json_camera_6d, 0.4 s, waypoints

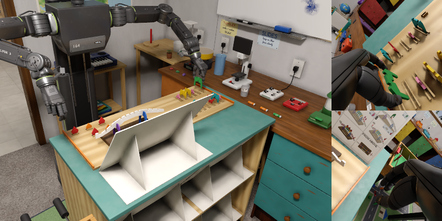R -389 19 1000, -4 86 51, 64 41 -64, 19, tips 13 24 105, 20 55 105, 5 55 105, -9 34 55, -19 34 49. L 187 -178 1533, -4 86 51, -64 -41 65, 37, tips 12 -6 104, 13 -73 105, 5 -37 56, -8 -35 50, -18 -34 45. Base. Camera 721, 4 -86 -51
{"right": {"position": [-0.389, 0.019, 1.000], "rotation": [0.764, -0.303, 0.570, 0.644, 0.415, -0.643], "gripper": 0.019, "thumb": [0.013, 0.024, 0.105], "index": [0.020, 0.055, 0.105], "middle": [0.005, 0.055, 0.105], "ring": [-0.009, 0.034, 0.055], "little": [-0.019, 0.034, 0.049]}, "left": {"position": [0.187, -0.178, 1.533], "rotation": [-0.769, 0.301, -0.564, -0.638, -0.414, 0.649], "gripper": 0.037, "thumb": [0.012, -0.006, 0.104], "index": [0.013, -0.073, 0.105], "middle": [0.005, -0.037, 0.056], "ring": [-0.008, -0.035, 0.050], "little": [-0.018, -0.034, 0.045]}, "base": [0.000, 0.000, 0.000]}

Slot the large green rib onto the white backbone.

{"right": {"position": [-0.388, 0.019, 1.000], "rotation": [0.764, -0.303, 0.570, 0.644, 0.415, -0.643], "gripper": 0.019, "thumb": [0.013, 0.024, 0.105], "index": [0.020, 0.055, 0.105], "middle": [0.005, 0.055, 0.105], "ring": [-0.009, 0.034, 0.055], "little": [-0.018, 0.034, 0.049]}, "left": {"position": [0.090, -0.165, 1.393], "rotation": [-0.769, 0.300, -0.564, -0.638, -0.415, 0.649], "gripper": 0.022, "thumb": [0.012, -0.012, 0.104], "index": [0.013, -0.067, 0.105], "middle": [0.005, -0.037, 0.056], "ring": [-0.008, -0.034, 0.051], "little": [-0.018, -0.034, 0.045]}, "base": [0.000, 0.000, 0.000]}
